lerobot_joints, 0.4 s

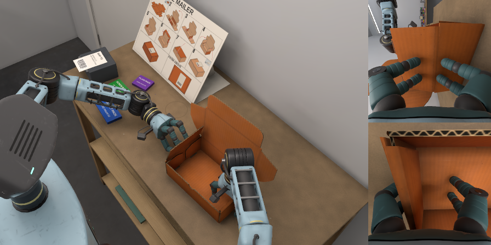R joints 86 33 -96 88 -93 80 140, 507 -125 15, 0 2 -100, -9 100 2, 74, tips 19 -45 132, 19 46 131, -19 46 131, -19 -45 132. L joints 62 56 -87 92 -8 47 70, 487 79 86, 10 -99 -13, -1 13 -99, 33, tips 19 26 112, 19 -23 115, -19 -22 115, -19 21 115. Torso joints 677. Base. Camera 83 -454 1018, 39 50 -77, 79 -61 0
{"right_j1.pos": 85.6, "right_j2.pos": 33.3, "right_j3.pos": -96.3, "right_j4.pos": 88.3, "right_j5.pos": -92.8, "right_j6.pos": 80.2, "right_j7.pos": 140.2, "right_grip.pos": 66, "right_thumb_x.pos": 18.6, "right_thumb_y.pos": -44.6, "right_thumb_z.pos": 131.6, "right_index_x.pos": 18.6, "right_index_y.pos": 45.6, "right_index_z.pos": 130.6, "right_middle_x.pos": -18.6, "right_middle_y.pos": 46.2, "right_middle_z.pos": 130.8, "right_ring_x.pos": -18.6, "right_ring_y.pos": -44.5, "right_ring_z.pos": 131.6, "left_j1.pos": 62.1, "left_j2.pos": 56.4, "left_j3.pos": -87.1, "left_j4.pos": 91.8, "left_j5.pos": -8.4, "left_j6.pos": 46.6, "left_j7.pos": 70.1, "left_grip.pos": 29, "left_thumb_x.pos": 18.6, "left_thumb_y.pos": 26.2, "left_thumb_z.pos": 112.5, "left_index_x.pos": 18.6, "left_index_y.pos": -22.6, "left_index_z.pos": 115.1, "left_middle_x.pos": -18.6, "left_middle_y.pos": -21.9, "left_middle_z.pos": 115.4, "left_ring_x.pos": -18.6, "left_ring_y.pos": 21.2, "left_ring_z.pos": 114.8, "t1.pos": 676.9, "forward.pos": 0.0, "left.pos": 0.0, "turn_left.pos": 0.0}

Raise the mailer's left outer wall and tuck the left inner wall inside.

{"right_j1.pos": 84.9, "right_j2.pos": 32.7, "right_j3.pos": -97.1, "right_j4.pos": 87.9, "right_j5.pos": -93.8, "right_j6.pos": 79.7, "right_j7.pos": 140.4, "right_grip.pos": 70, "right_thumb_x.pos": 18.7, "right_thumb_y.pos": -46.5, "right_thumb_z.pos": 131.7, "right_index_x.pos": 18.6, "right_index_y.pos": 48.2, "right_index_z.pos": 131.4, "right_middle_x.pos": -18.6, "right_middle_y.pos": 46.2, "right_middle_z.pos": 131.1, "right_ring_x.pos": -18.6, "right_ring_y.pos": -46.6, "right_ring_z.pos": 131.7, "left_j1.pos": 80.6, "left_j2.pos": 55.0, "left_j3.pos": -101.6, "left_j4.pos": 97.7, "left_j5.pos": -28.5, "left_j6.pos": 37.7, "left_j7.pos": 94.4, "left_grip.pos": 31, "left_thumb_x.pos": 18.6, "left_thumb_y.pos": 26.1, "left_thumb_z.pos": 109.1, "left_index_x.pos": 18.6, "left_index_y.pos": -25.5, "left_index_z.pos": 109.7, "left_middle_x.pos": -18.6, "left_middle_y.pos": -25.9, "left_middle_z.pos": 110.1, "left_ring_x.pos": -18.6, "left_ring_y.pos": 26.1, "left_ring_z.pos": 109.8, "t1.pos": 676.1, "forward.pos": 0.0, "left.pos": 0.0, "turn_left.pos": 0.0}
